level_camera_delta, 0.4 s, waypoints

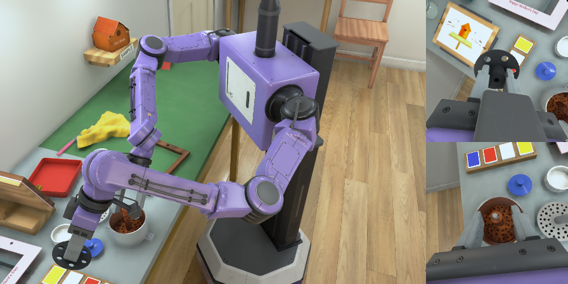R -227 792 676, -23 75 -62, -94 0 35, 50. L -292 695 488, -42 87 -27, -4 28 96, 29. Base. Camera 877, 1 63 78, 100 -1 0

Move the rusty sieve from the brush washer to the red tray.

R500501499500500500463 L500500500500500500471 B500500500
